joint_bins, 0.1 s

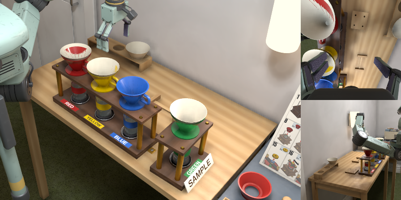R joints -46 111 58 109 57 110 8, 585 -97 268, -1 -1 -100, 99 11 -1, 120. Torso joints 603. Base. Camera -206 -883 906, 62 48 -62, 65 -76 6

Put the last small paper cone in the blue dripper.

127 127 137 122 135 124 152 254 128 128 128 128
